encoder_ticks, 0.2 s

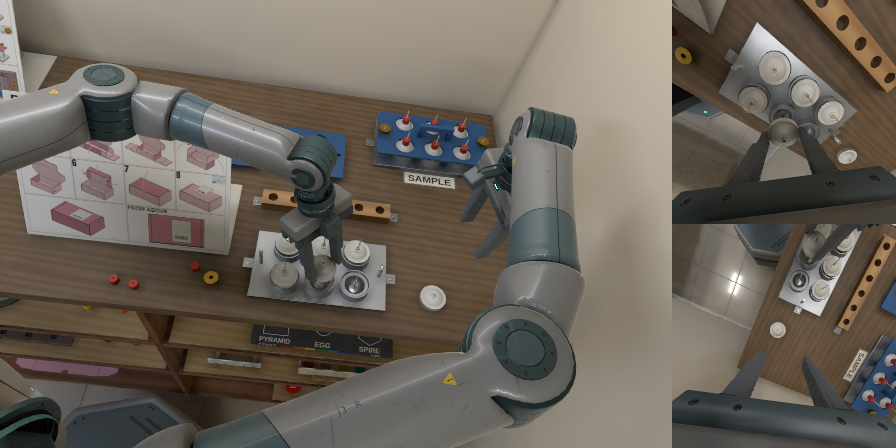R joints 98 41 -99 61 -83 89 -115, 745 -418 227, 0 0 -100, 71 71 0, 67. L joints 79 -3 -88 74 86 -76 -29, 586 -203 102, -7 -25 -97, 97 -26 0, 55. Torso joints 789. Base. Camera 171 -388 950, 50 22 -84, 55 -83 12
3165,2518,920,2747,1104,3064,736,67,2947,2013,1049,2887,3023,1180,1714,55,789,0,0,2048

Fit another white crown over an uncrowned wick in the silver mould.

3165,2518,920,2747,1104,3064,736,67,2942,2013,1047,2884,3019,1183,1711,45,789,0,0,2048
